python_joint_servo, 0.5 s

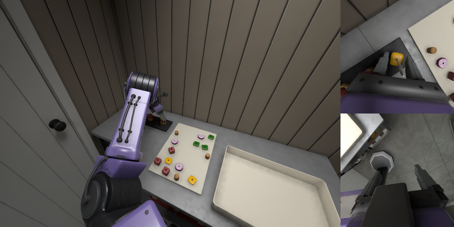R joints 170 75 46 105 42 164 135, 374 -403 356, 0 0 -100, 0 -100 0, 94. L joints 133 35 -45 71 61 -62 105, 462 672 83, 37 -8 -93, -22 -98 0, 46. Torso joints 748. Base. Head 55 36. Camera 101 71 620, 46 66 -59, 82 -58 0
right.servo_j([2.963, 1.302, 0.796, 1.826, 0.741, 2.856, 2.356])
right.gripper.move(0.094)
left.servo_j([2.322, 0.615, -0.793, 1.233, 1.070, -1.090, 1.824])
left.gripper.move(0.046)
torso.move(0.748)
base.move(0.000, 0.000, 0.000)
head.move(0.957, 0.632)

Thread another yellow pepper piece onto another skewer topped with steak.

right.servo_j([2.970, 1.303, 0.791, 1.828, 0.738, 2.860, 2.352])
left.servo_j([2.480, 0.578, -0.903, 1.378, 1.047, -1.112, 1.739])
head.move(0.955, 0.631)
